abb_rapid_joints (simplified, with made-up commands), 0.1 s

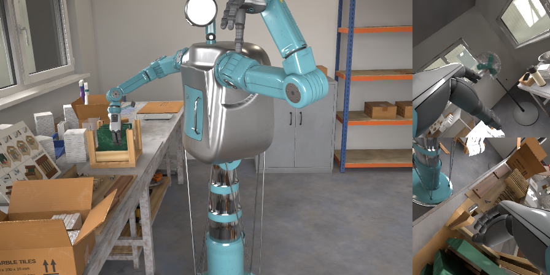R joints 30 82 -51 97 99 -56 -63, 343 -453 130, -10 -26 -96, 37 89 -28, 10, tips 14 33 125, 24 58 125, 6 58 125. L joints -47 77 128 127 65 -116 38, 215 564 631, 40 32 -86, -57 -64 -51, 96, tips 15 12 123, 21 -106 124, 4 -106 125. Torso joints 408. Base. Camera 630 1431 666, -35 -90 -27, -93 37 -3
T_ROB_R: MoveAbsJ [29.5,82.2,-50.5,97.1,99.3,-55.8,-63.1], v10, fine, tool0;
T_ROB_R: g_MoveTo 9.8;
T_ROB_R: Set_thumb [14.3,33.4,125.0];
T_ROB_R: Set_index [23.6,58.0,125.5];
T_ROB_R: Set_middle [5.8,58.2,125.1];
T_ROB_L: MoveAbsJ [-46.7,76.7,127.8,126.7,64.5,-115.5,38.0], v10, fine, tool0;
T_ROB_L: g_MoveTo 96.0;
T_ROB_L: Set_thumb [15.1,12.0,123.1];
T_ROB_L: Set_index [21.2,-105.7,124.2];
T_ROB_L: Set_middle [4.1,-106.2,125.3];
Set_torso [407.6];
Set_base [0.0,0.0,0.0];

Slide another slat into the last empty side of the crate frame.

T_ROB_R: MoveAbsJ [33.0,87.6,-46.6,102.2,103.5,-62.0,-60.5], v400, fine, tool0;
T_ROB_R: g_MoveTo 13.5;
T_ROB_R: Set_thumb [15.3,32.4,124.0];
T_ROB_R: Set_index [23.6,60.0,125.5];
T_ROB_R: Set_middle [5.8,60.2,125.1];
T_ROB_L: MoveAbsJ [-46.6,76.6,127.8,126.7,64.6,-115.5,38.0], v10, fine, tool0;
T_ROB_L: Set_thumb [15.1,11.9,123.1];
Set_base [0.2,0.0,0.0];
